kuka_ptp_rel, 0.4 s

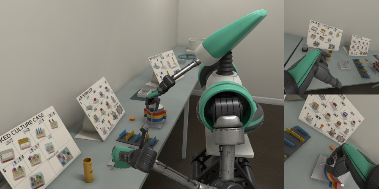R joints 23 104 -46 131 44 -45 72, 380 -385 129, -2 -2 -100, 97 -24 -1, 18, tips 15 24 124, 15 70 126, 7 44 64, -10 41 57, -22 41 51. L joints -6 26 36 122 86 -86 21, 377 284 242, 0 -82 -57, -100 1 -1, 68, tips 15 9 124, 15 -103 125, 6 -44 74, -10 -40 66, -21 -39 60. Torso joints 350. Base. Camera 154 1136 828, 17 -92 -36, -98 -18 -1

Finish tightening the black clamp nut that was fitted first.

R: PTP_REL {A1 -12.57, A2 7.50, A3 7.53, A4 -6.53, A5 33.14, A6 23.06, A7 -48.13}
R: GRIP(24.3)
R: SET_index({index_x 0.0, index_y -0.1, index_z -0.2})
R: SET_middle({middle_x -0.3, middle_y 0.6, middle_z 7.4})
R: SET_ring({ring_x 0.0, ring_y 0.0, ring_z 4.0})
R: SET_little({little_x -0.3, little_y -0.2, little_z 4.7})
L: PTP_REL {A1 -0.11, A2 -0.06, A3 0.14, A4 0.15, A5 0.06, A6 -0.04, A7 0.00}
L: GRIP(67.6)
